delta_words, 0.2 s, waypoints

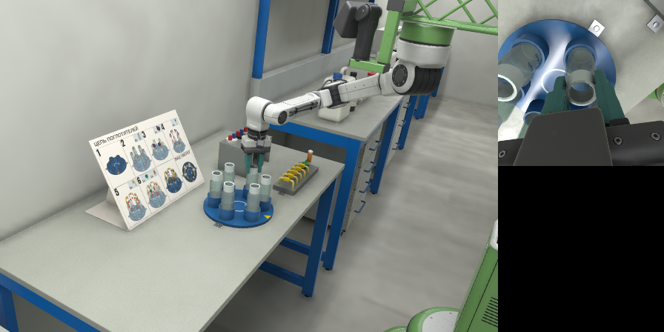R 79 657 1381, 0 100 0, 96 0 29, 34. Base. Camera 1583, 4 42 90, 100 -10 0

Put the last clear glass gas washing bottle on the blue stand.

R right 0 tipaway 0 open 18 B500500500
